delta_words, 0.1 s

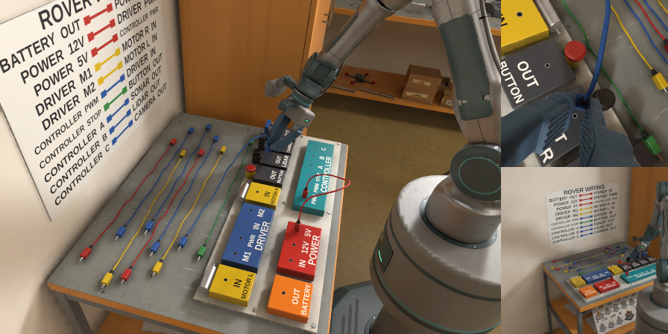R 95 650 870, -46 86 -23, -51 -4 86, 11. Base. Camera 726, 4 65 76, 100 -5 0

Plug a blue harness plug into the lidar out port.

R right 3 down 3 away 4 tipaway 0 close 11 B500500500
